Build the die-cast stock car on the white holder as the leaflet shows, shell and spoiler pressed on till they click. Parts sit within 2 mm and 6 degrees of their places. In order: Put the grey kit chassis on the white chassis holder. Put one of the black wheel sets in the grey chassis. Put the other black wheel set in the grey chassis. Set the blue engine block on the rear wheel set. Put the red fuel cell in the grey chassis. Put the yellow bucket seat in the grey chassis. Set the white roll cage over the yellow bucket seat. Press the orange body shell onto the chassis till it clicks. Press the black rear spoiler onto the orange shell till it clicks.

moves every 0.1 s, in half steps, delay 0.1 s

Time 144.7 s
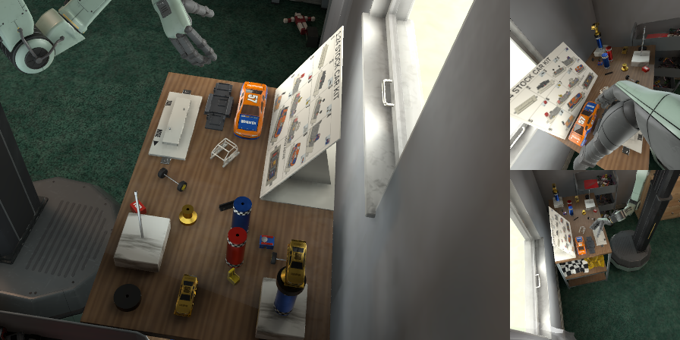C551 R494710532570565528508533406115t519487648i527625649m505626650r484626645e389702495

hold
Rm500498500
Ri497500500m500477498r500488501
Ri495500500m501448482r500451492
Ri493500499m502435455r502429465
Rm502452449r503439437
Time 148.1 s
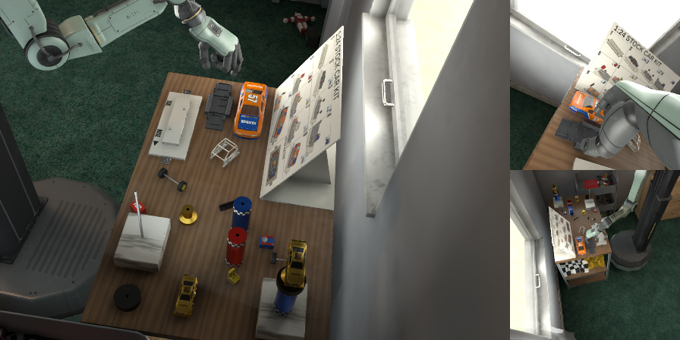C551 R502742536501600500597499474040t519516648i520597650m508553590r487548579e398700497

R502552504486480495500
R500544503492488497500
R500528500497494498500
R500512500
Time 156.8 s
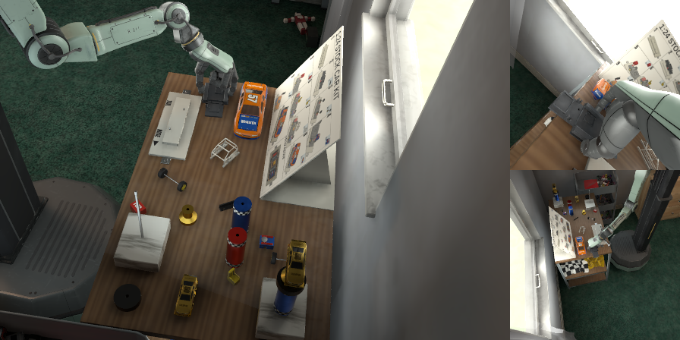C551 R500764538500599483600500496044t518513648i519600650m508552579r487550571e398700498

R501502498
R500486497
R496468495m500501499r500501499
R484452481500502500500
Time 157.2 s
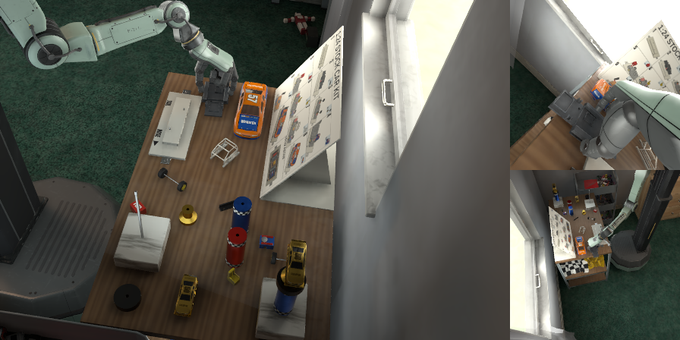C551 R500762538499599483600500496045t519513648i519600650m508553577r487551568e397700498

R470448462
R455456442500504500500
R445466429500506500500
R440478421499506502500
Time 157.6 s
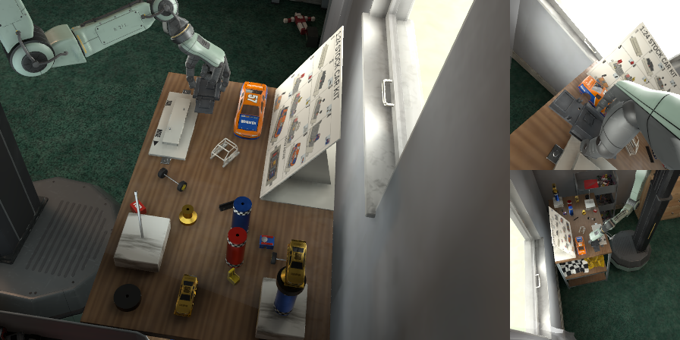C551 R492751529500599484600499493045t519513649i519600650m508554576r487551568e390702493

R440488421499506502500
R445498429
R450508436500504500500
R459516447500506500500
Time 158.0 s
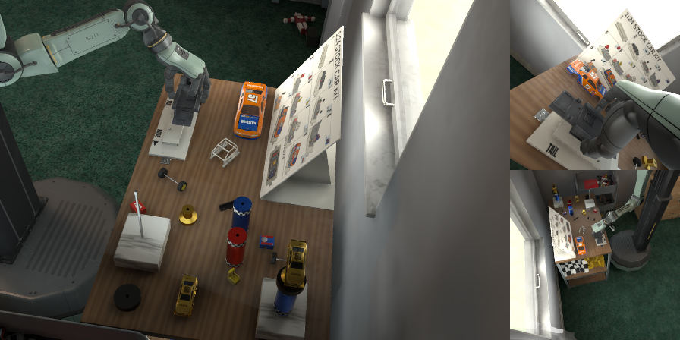C551 R479749513499599484599500490045t519513649i519600650m508554576r487551568e375703484

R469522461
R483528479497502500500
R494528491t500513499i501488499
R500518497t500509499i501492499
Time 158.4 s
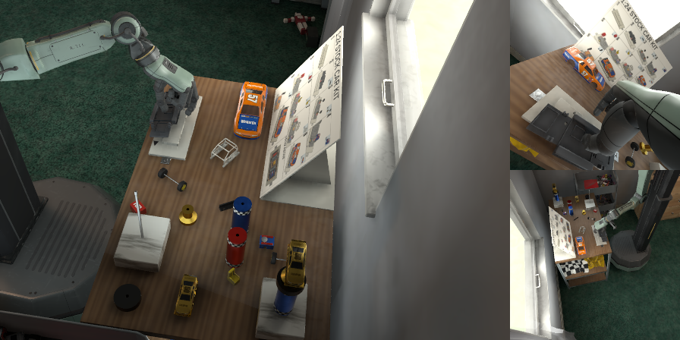C551 R474755505498599484599500487028t520525648i520588649m508554576r487551568e365702480

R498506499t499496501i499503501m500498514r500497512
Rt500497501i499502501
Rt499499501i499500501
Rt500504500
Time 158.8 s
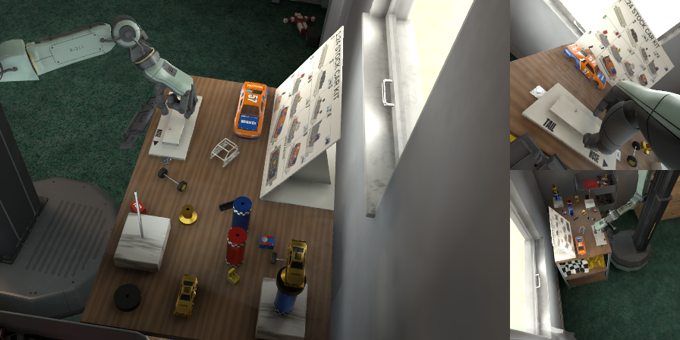C551 R473756505498599483599500487025t520525648i520588650m508552586r487548577e365702480

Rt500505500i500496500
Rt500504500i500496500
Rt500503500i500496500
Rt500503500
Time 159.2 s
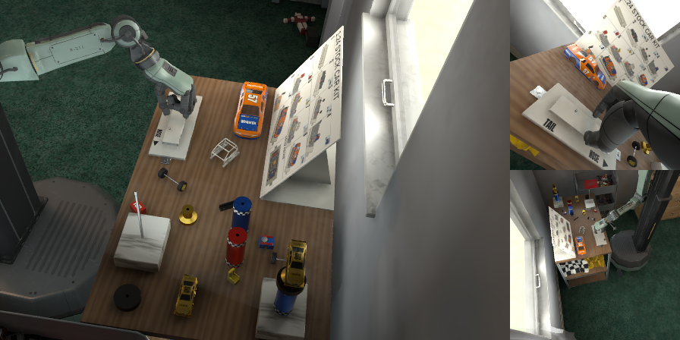C551 R473756505498599483599500487018t520531648i520583650m508552589r487548579e365702480

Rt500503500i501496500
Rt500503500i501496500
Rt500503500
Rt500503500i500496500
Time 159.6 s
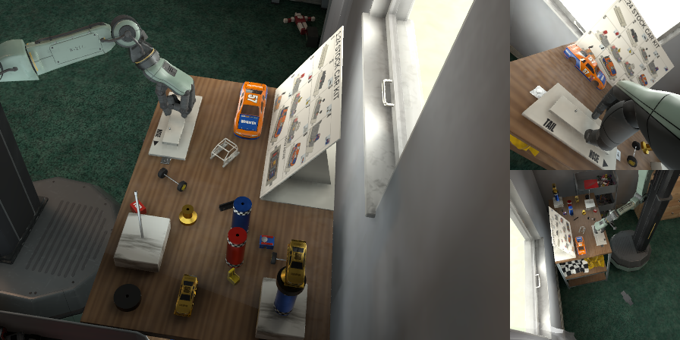C551 R473756505498599483599500487013t520534648i521579650m508552590r487548580e365702480

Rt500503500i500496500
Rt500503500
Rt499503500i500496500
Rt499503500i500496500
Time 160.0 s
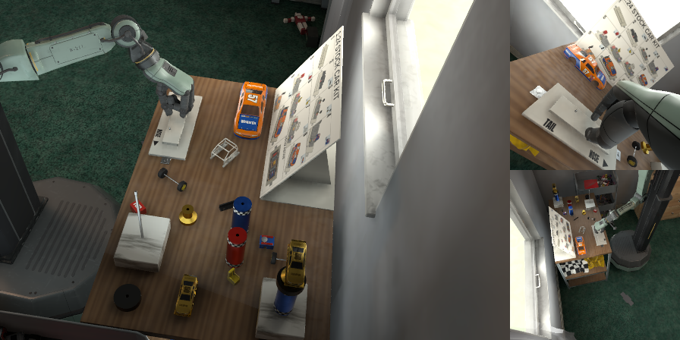C551 R473756505498599483599500487007t520537648i521575650m508552590r487548580e365702480

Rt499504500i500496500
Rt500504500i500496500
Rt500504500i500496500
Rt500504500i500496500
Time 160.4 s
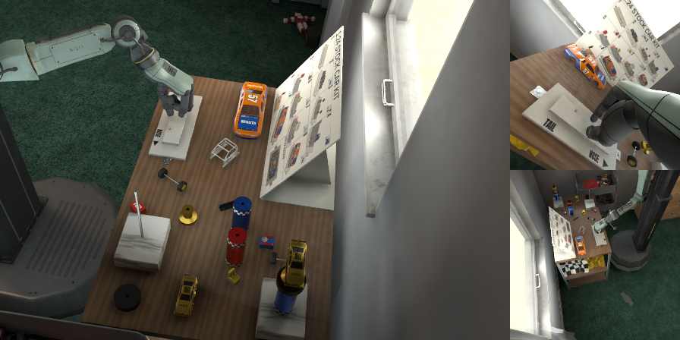C551 R473756505498599483599500487000t519542648i521570650m508552590r487548580e365702480

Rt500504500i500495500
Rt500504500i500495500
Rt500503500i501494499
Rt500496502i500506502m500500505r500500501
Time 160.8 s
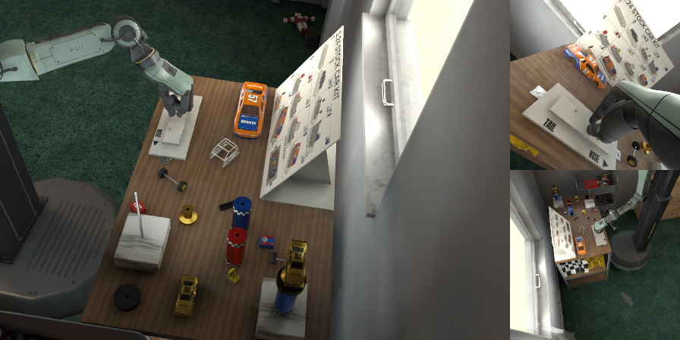C551 R473756505498599483599500487000t519546649i522565650m508552590r487548580e365702480

Rt500481503i498529504m499505524r500498515
Rt500461503i502542503m497530550r498512545
Rt501457500i505550497m497556552r497555563
Rt501465497m498567534r496575549
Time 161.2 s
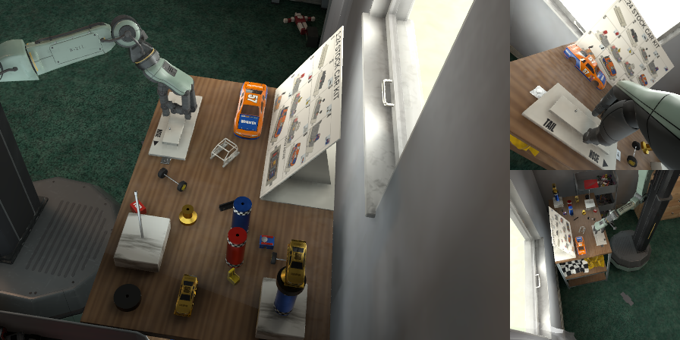C551 R473756505498599483599500487042t519520653i522596654m506565628r486550610e365702480

Rt500474495i504521496r499566520
Ri502510497r501527501
Ri501506498m501507500r501511498
hold
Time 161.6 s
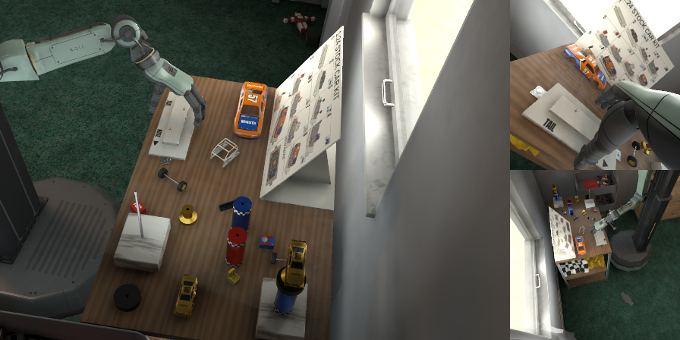C551 R473756505498599483599500487115t519488648i527623650m505623650r484621646e365702480

Rm500502500
Rt501501500m500506499r500496501
Rt501499500i500498501r499494501
Rt501500500m501506499r497494501
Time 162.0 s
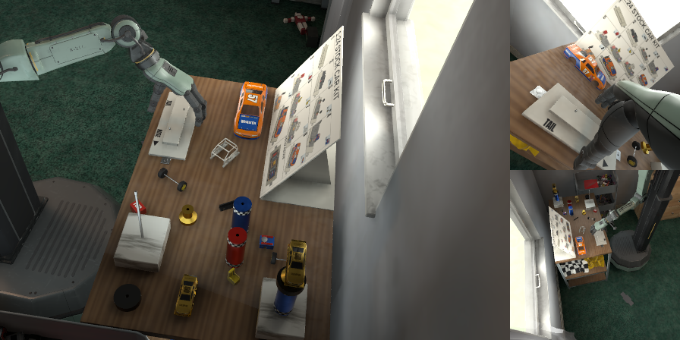C551 R473756505498599483599500487115t520488648i527625649m505628650r484623646e365702480

Rt501503500i501499500m501506498r497494501
Rt501502500i501502499m500506498r498494501
Rt501503500m500506498r498494501
Rt501507501i500503499m500506498r498494501
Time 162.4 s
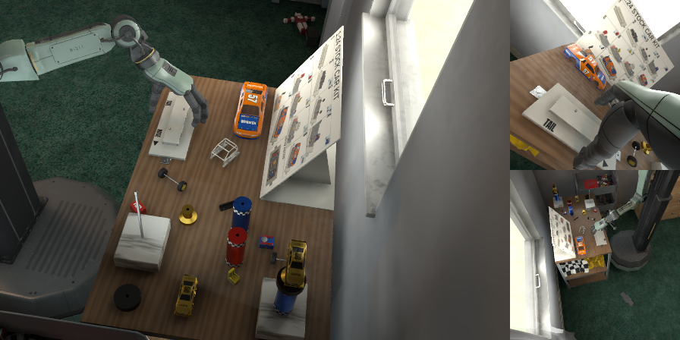C551 R473756505498599483599500487115t521490648i528621650m506635648r481617647e365702480

Rt501508501m500506498r498494501
Rt501509501m500506498r498494500
Rt501509501m500506498r499494500
Rt501508501m500506498r500494500
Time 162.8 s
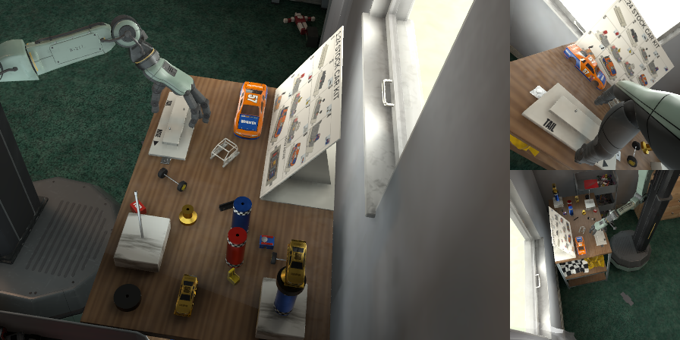C551 R473756505498599483599500487115t522497649i528621650m506642646r478609648e365702480

Rm500506497r501494500
Rm500506497r501494500
R499498502m500506497r501494500
R497482508m500506497r501494500
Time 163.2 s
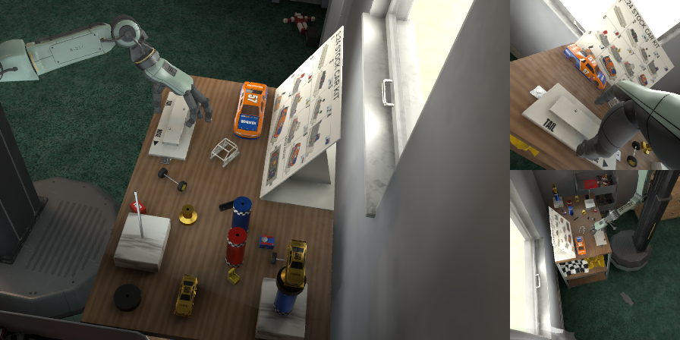C551 R473756505498599483599500487112t523505650i528621650m506650642r479601648e365702480

R492468521503498500500m500506497r501494500
R483472549506494499500m500505497r501494500
R470486574507492500500t500501499m500505497r501494499
R465496588510492500500m500505497r501494499
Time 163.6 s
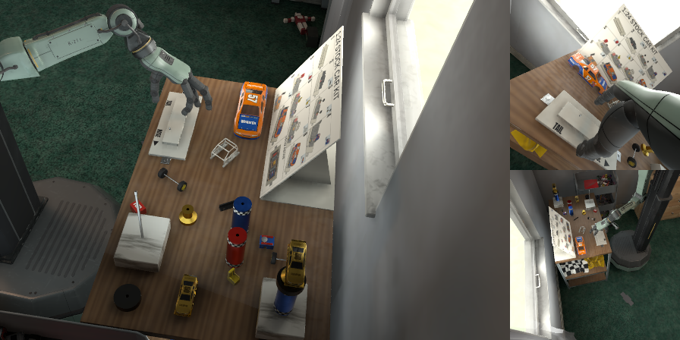C551 R471751513499599486599499490115t523505650i528622650m506657638r480594648e365702479

R466502594512492501500m500505497r501494499
R465506595512490501500t500501500m500505497r500494499
R464508597512490501500r500494499
R465510595512490501500m500503499r501495499
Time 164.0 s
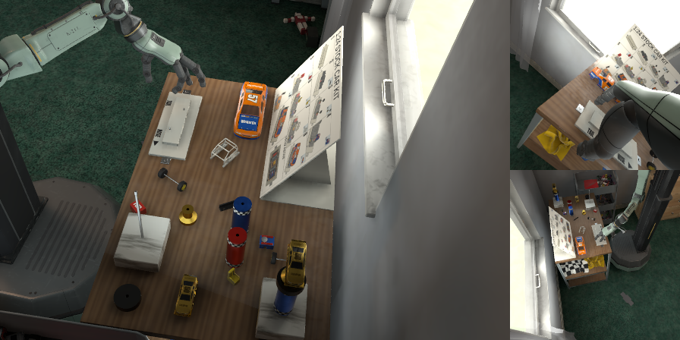C551 R463751534501600493600499497115t523507649i528622650m506663635r481586646e368702477

R465510595512490501500m500502499r501495499
R465512595513490502500m500502499r501495499
R465514595512490504500m500502499r501495499
R465516595512490504500r501495498
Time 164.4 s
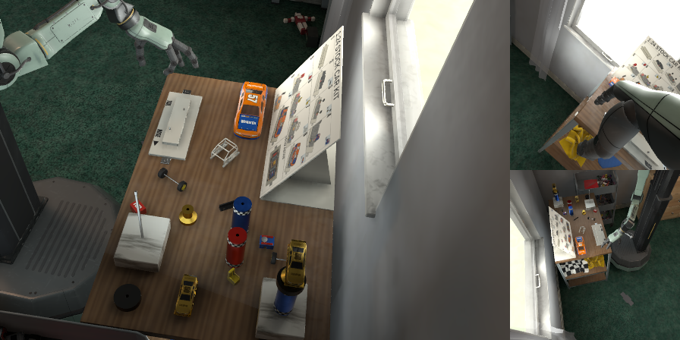C551 R455754555501600501600499504115t523507649i528622650m506666633r482580645e373703479

R465516595512490501500r501495498
R465516595512490501500m500502499r500495498
R466518594512490504500r500495498
R466522594512492504500r500495498
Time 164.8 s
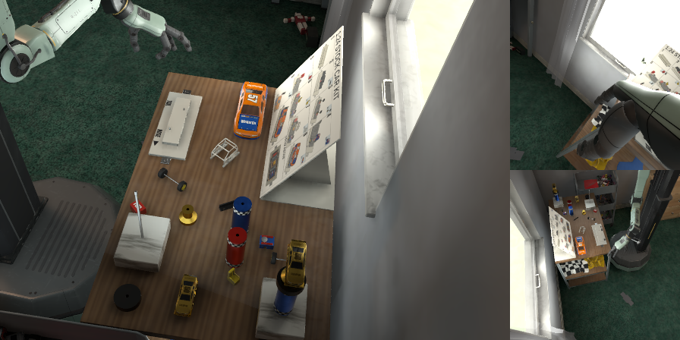C551 R447757576499600508599500511115t523507649i528622650m506668632r483574643e378703486

R466522594510492502500m500501499r501495498
R466522594510490502500m500501499r501495498
R466526594512490504500r501495498
R468530590513490502500m500501500r501495498
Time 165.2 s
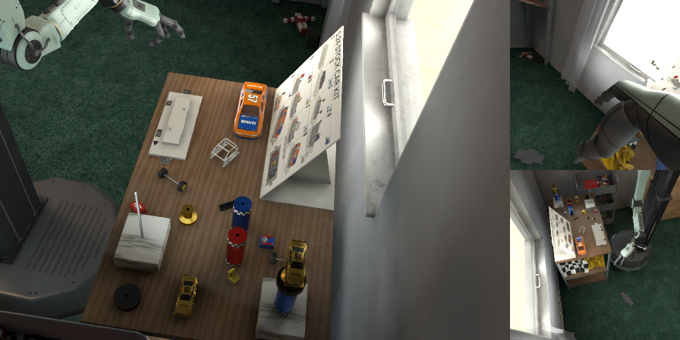C551 R440762597497599516598500518115t523507649i528622650m506670631r483567640e382702496

R469532586510492502500r501495498
R471534580510492502500r501495497
R476536569509494501500m500501499r500495497
R483540549506496502500m500502499r500495497
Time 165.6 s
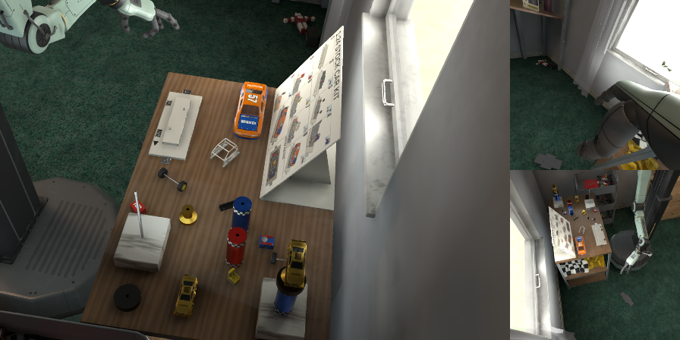C551 R433770616494597522597500524115t523507649i528622650m506671631r485561637e384700508

R490538532506496502500r500495497
R495524514r501496497
Rm500501499r501496497
R501502498500500500500m500502499r501496497
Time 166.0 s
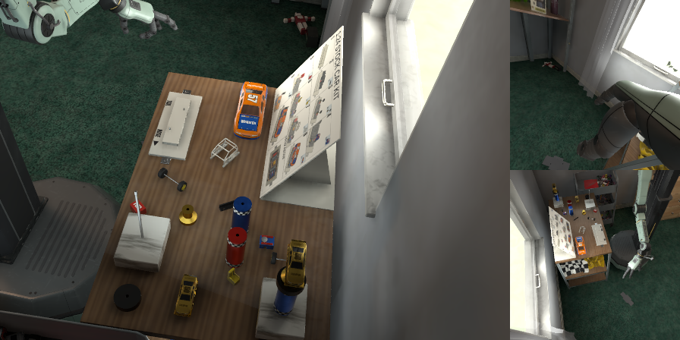C551 R430776622493597525597500526115t523507649i528622650m506673630r485555633e385698515

Rr501496497
Rr500496497
Rt500499500m500502499r500496497
R500502500r500496497
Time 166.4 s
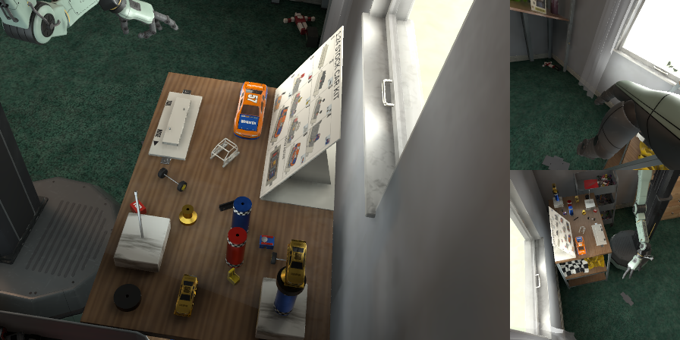C551 R431776622493597525597500526115t523507649i528622650m506675629r485551630e385698516

R500508500m500502498r501496497e500510500
R500516500m500502498r501496497e500518500
R500522500r500496497e500524500
R500526500r501496496e500528500
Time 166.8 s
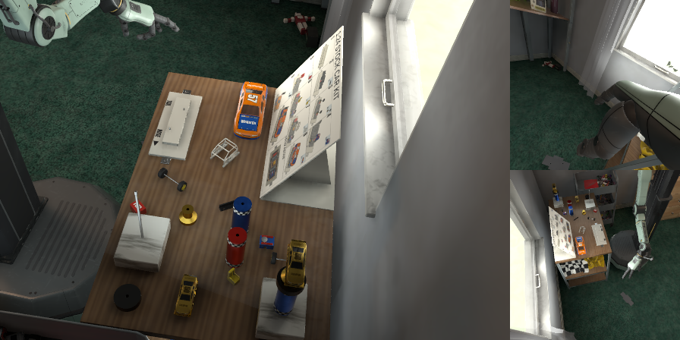C551 R431779622493597525597500526115t523507649i528622650m506678627r486546626e385700516

R500534500r500496496e500536500
R500540500r501497496e500540500
R500544500m500501500r500497496e500542500
R500548500r501497496e500542503
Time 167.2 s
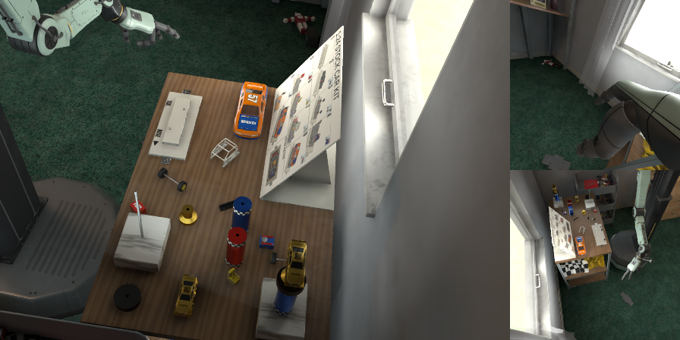C551 R431786622493597525597500526115t523507649i528622650m506678626r487542622e385707516

R500550500m500501499r500497496e500540503
R500544500m500502498r501497496e500540500
R501540498r500497496e500540500
R501540498r500497496e500540500
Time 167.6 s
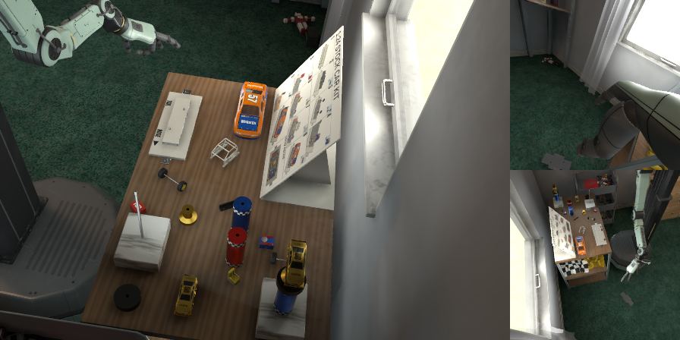C551 R431798622493597525597500526115t523507649i528622650m506680625r488538616e385716516

R500538500m500501499r500497496e500540500
R500538500m500501499r501497496e500542500
R498540499r501497496e500542500
R498540499m500501499r501497496e500540500
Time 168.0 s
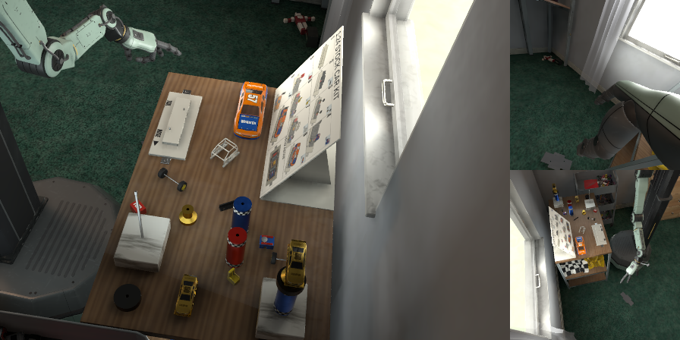C551 R431806622493597525597500526115t523507649i528622650m506682624r488534611e385725516

R500540500r500498496e500538500
R500540500r500498496e500538500
R500538500m500501499r500498496e500540500
R500536500r500498496e500540500
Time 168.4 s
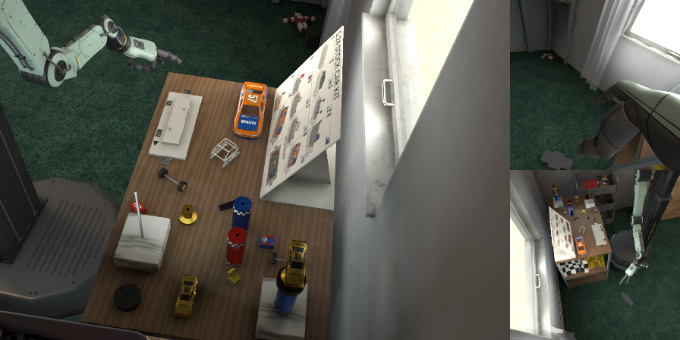C551 R431815622493597525597500526115t523507649i528622650m506682623r488531606e385734516

R500538500r500499497e500540500
R500540500r500500498e500540500
R500538500r500500498e500540500
R500538500e500540500
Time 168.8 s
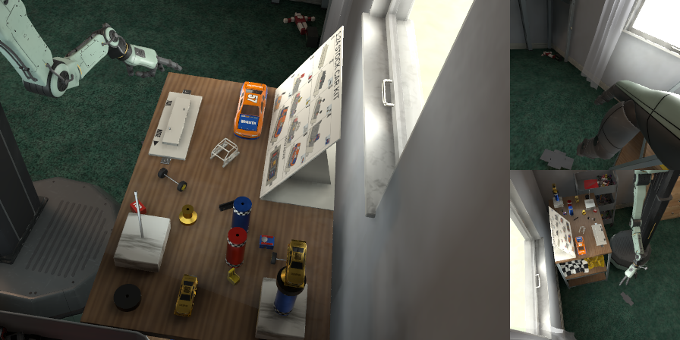C551 R431824622493597525597500526115t523507649i528622650m506683622r489530603e385743516

R500542500r500500498e500540500
R500542500e500542500
R500542500e500542500
R501540498r500500499e500542500
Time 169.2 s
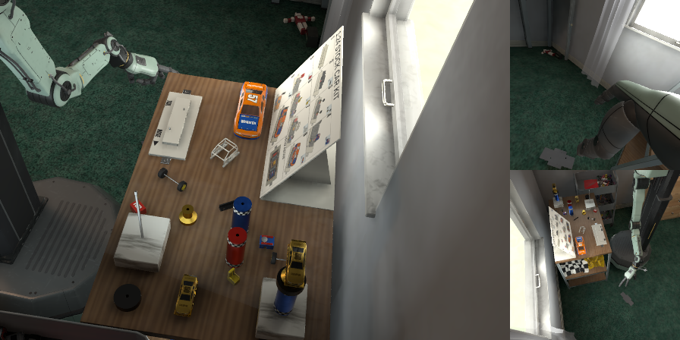C551 R431833622493597525597500526115t523507649i528622650m506683622r489530601e385752516

R501538498e500542500
R500540500r500500499e500540500
R500540500r500501499e500540500
R500540500e500540500
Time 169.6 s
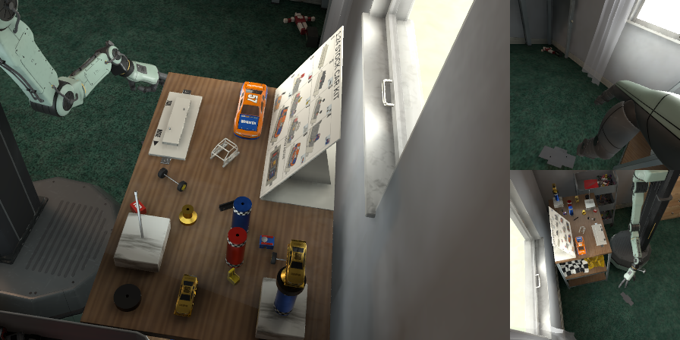C551 R431842622493597525597500526115t523507649i528622650m506683622r489530600e385761516

R500538500r500501499e500540500
R500540500r500500498e500540500
R500540500e500540500
R500540500r500500498e500540500
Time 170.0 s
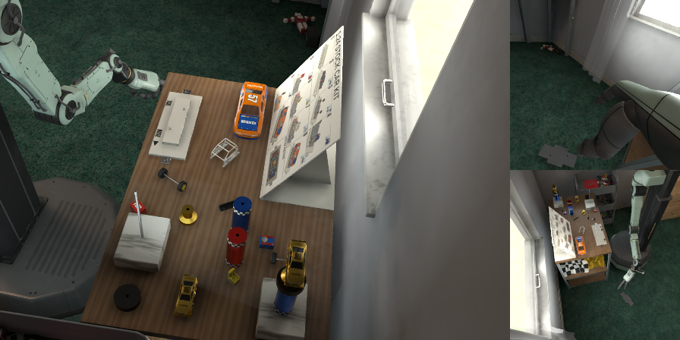C551 R431851622493597525597500526115t523507649i528622650m506683622r488531598e385770516

R500540500r500500498e500540500
R498538499e500540500
R500538500r500500498e500540500
R500540500r500501499e500540500
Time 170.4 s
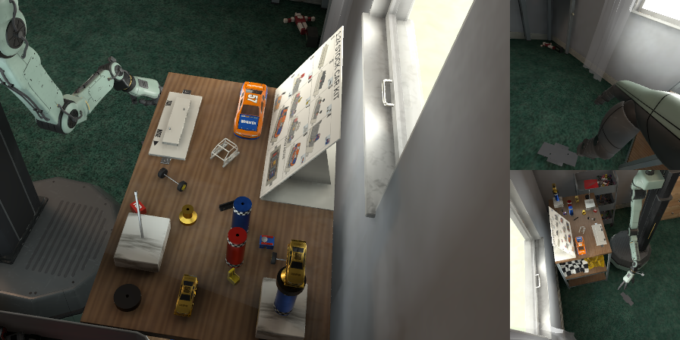C551 R431859622493597525597500526115t523507649i528622650m506683622r488531596e385779516

R500542500r500501499e500540500
R500538500r500501499e500540500
R500538500r500500498e500540500
R500536500r500500498e500540497
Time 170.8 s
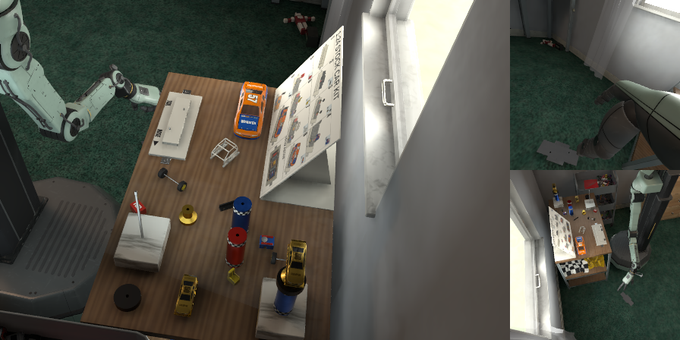C551 R431868622493597525597500526115t523507649i528622650m506683622r488532594e385787516

R500532500e500542497
R500524500r500501499e498538496
R500518500r500501499e500526497
R500512500r500501499e500512500
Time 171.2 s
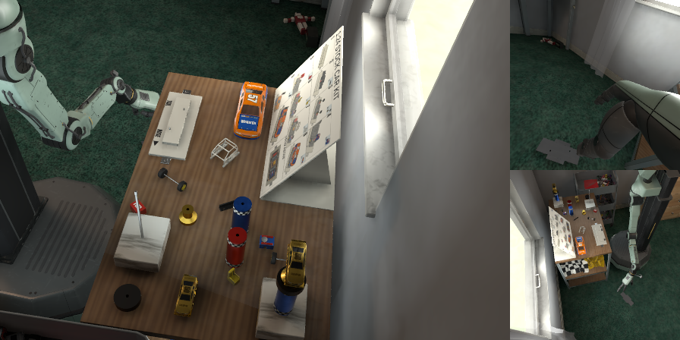C551 R431875622493597525597500526115t523507649i528622650m506683622r488532592e385796516

Rr500500498
Rr500500498
hold
Rr500501499
R500502500r500501499
hold
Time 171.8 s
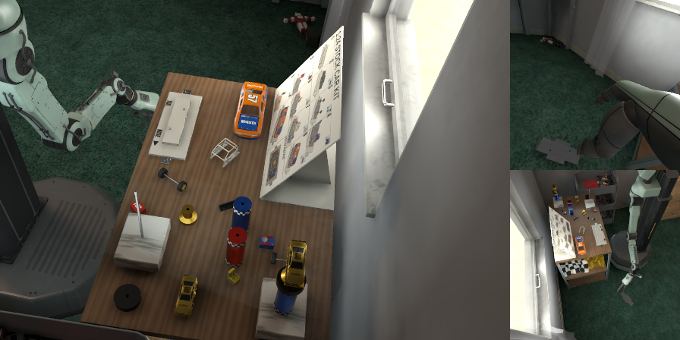C551 R431876622493597525597500526115t523507649i528622650m506683622r488533589e385798516

Rr500501499
Rr500501498
hold
hold
Rr500501498
hold
hold
Rr499501498
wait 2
Rr500501498
R500506500e500508500
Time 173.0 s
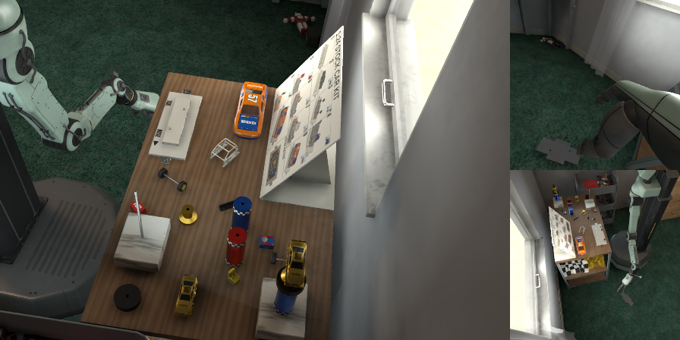C551 R431876622493597525597500526115t523507649i528622650m506683622r487536584e385798516

R500516500e500518500
R500526500r500501499e500528500
R500534500r500501499e500534500
R500542500r500501499e500538500
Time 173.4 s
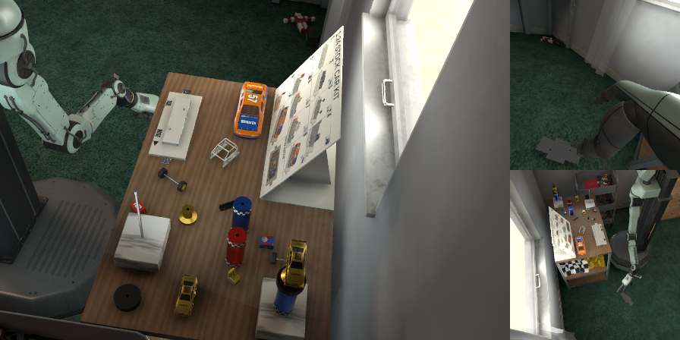C551 R431880622493597525597500526115t523507649i528622650m506683622r488537582e385801516

R500548500r500501499e500540503
R500548500r500501499e500540503
R500546500r500501499e500540500
R500542500r500501499e500542500
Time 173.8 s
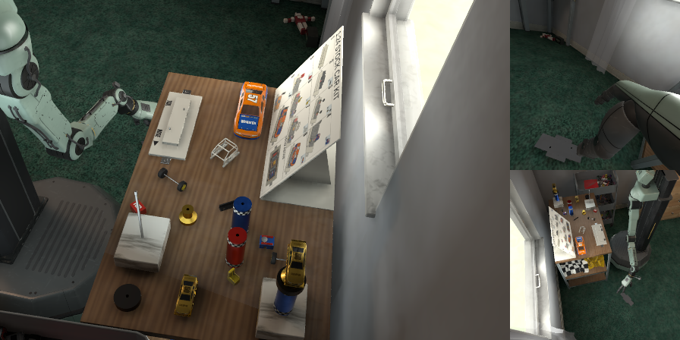C551 R431890622493597525597500526115t523507649i528622650m506683622r488539581e385810516

R500540500r500501498e500542500
R500540500e500540500
R500540497e500540500
R500536500r500501499e500540497
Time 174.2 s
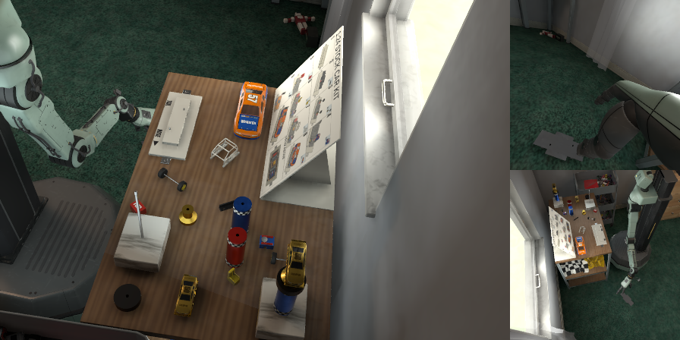C551 R431899622493597525597500526115t523507649i528622650m506683622r488540579e385819516

R500540500e500542500
R500542500r500501499e500542500
R500540500r500501499e500542500
R500540500e500540500
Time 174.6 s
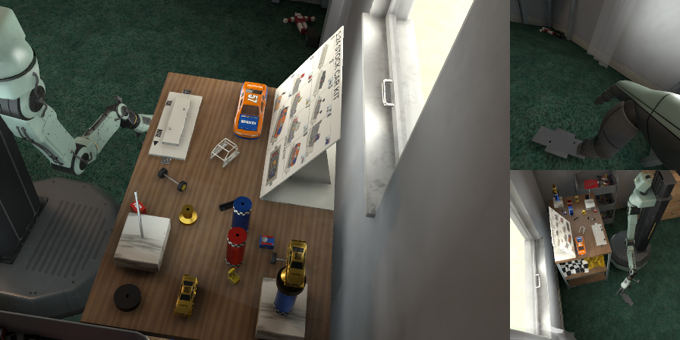C551 R431908622493597525597500526115t523507649i528622650m506683622r487541578e385828516

R500540500e500540500
R500540500e500540500
R500540500e500540500
R500538500e500540500
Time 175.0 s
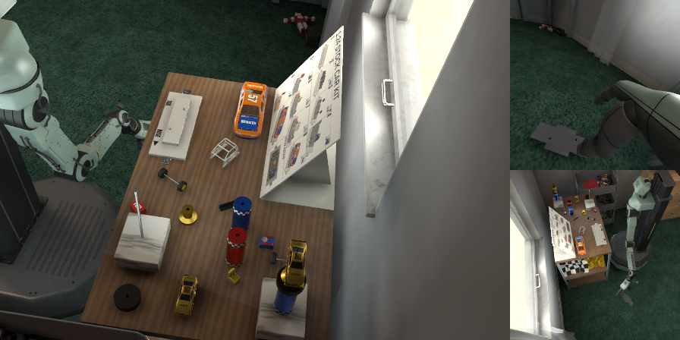C551 R431917622493597525597500526115t523507649i528622650m506683622r487541577e385837516

R500540500e500540500
R500540500e500540500
R500540500e500540500
R500538500e500540500
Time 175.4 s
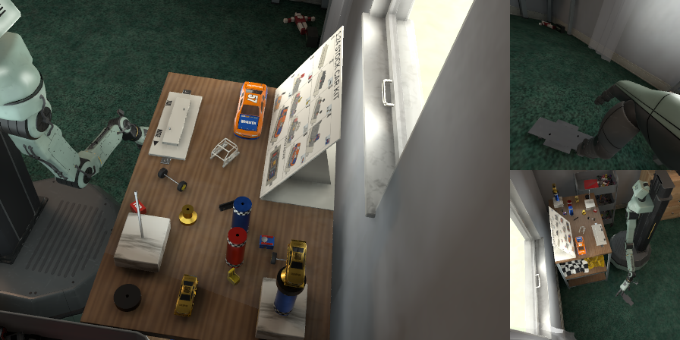C551 R431926622493597525597500526115t523507649i528622650m506683622r487541577e385846516

R501538498e501540498
R500538500e500540500
R500536500e498540499
R500530500e500542497
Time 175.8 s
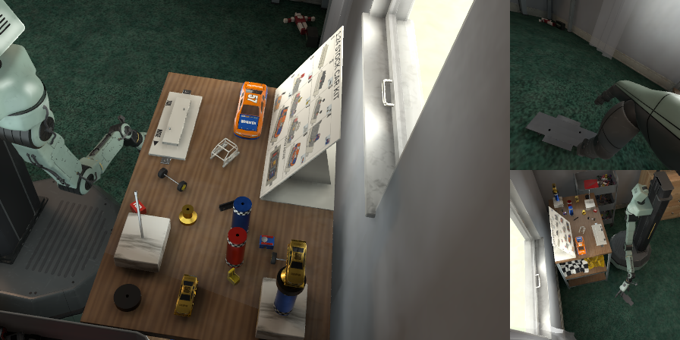C551 R431935622493597525597500526115t523507649i528622650m506683622r487541577e385855516

R500522500e498534496
R500512500e500518497
hold
hold
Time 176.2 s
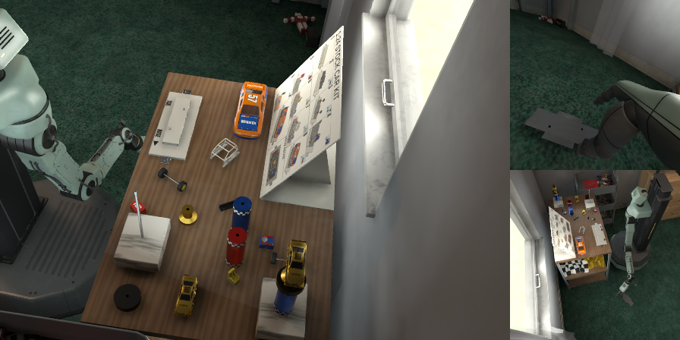C551 R431939622493597525597500526115t523507649i528622650m506683622r487541577e385862515

R501530496500498500500t500498501i500504499
R502554494500494497500
R502556494500494497500t500498500i500504499
R500540497501496498500i500501500
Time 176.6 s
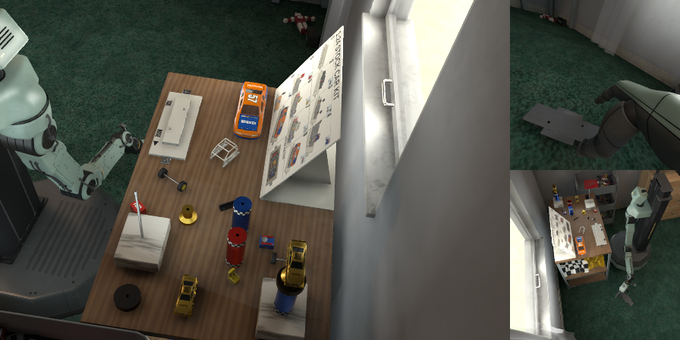C551 R431946621493597525596500528115t523505650i528625649m506683622r487541577e386861517

R500522497
Ri500502500
Ri500500499
hold
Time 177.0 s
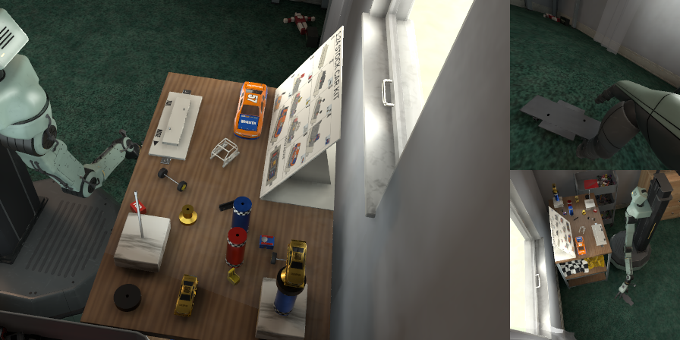C551 R431951621493597525595499530115t523504649i528626649m506683622r487541577e386860518

Rt501509501i500503499
Ri500504499
Rt501508500i500501500
Ri500495502
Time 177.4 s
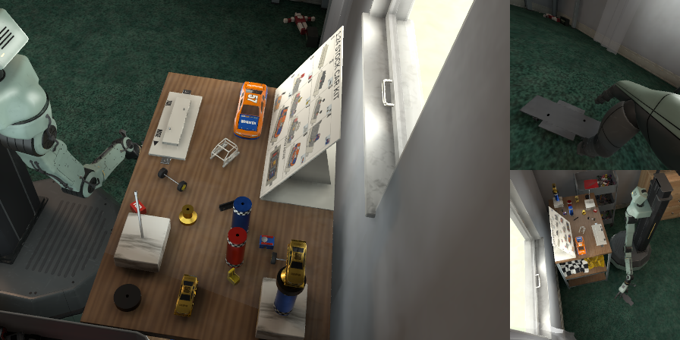C551 R431951621493597525595499530115t523510650i528626649m506683622r487541577e386860518

Ri500494502
Ri500497501
Ri500498501
Ri501500500
